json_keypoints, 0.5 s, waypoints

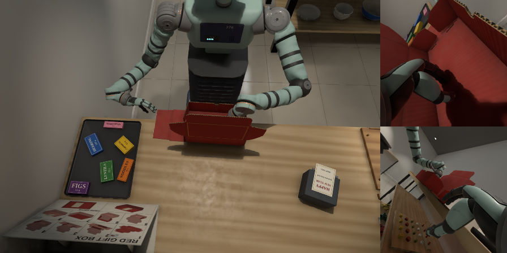R 385 -324 846, 27 69 -67, 24 63 74, 66, tips 13 0 104, 18 79 105, 3 79 105. L 487 36 878, 11 12 -99, -27 96 9, 30, tips 13 -18 105, 18 -60 105, 4 -61 105. Base. Camera 980 -51 1924, -43 -6 -90, -8 100 -3
{"right": {"points": [353.0, -406.4, 926.5, 374.7, -350.8, 813.8, 395.8, -296.8, 877.6], "thumb": [12.7, -0.1, 104.3], "index": [18.1, 78.6, 105.4], "middle": [3.3, 78.7, 105.0]}, "left": {"points": [474.1, 21.0, 996.1, 480.3, 59.9, 880.1, 494.0, 11.9, 875.5], "thumb": [12.6, -17.8, 104.5], "index": [17.6, -60.4, 105.2], "middle": [3.7, -60.8, 105.3]}, "base": [0.0, 0.0, 0.000]}

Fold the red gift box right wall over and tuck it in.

{"right": {"points": [360.5, -367.0, 933.0, 382.5, -310.2, 821.0, 403.5, -256.7, 885.5], "thumb": [12.8, 0.7, 104.2], "index": [18.0, 78.2, 105.3], "middle": [3.3, 78.5, 105.3]}, "left": {"points": [475.0, 20.5, 987.5, 479.6, 63.7, 872.2, 494.7, 10.6, 866.3], "thumb": [12.8, -17.6, 104.6], "index": [19.8, -72.0, 106.2], "middle": [3.7, -60.8, 105.2]}, "base": [-0.4, 0.0, 0.000]}
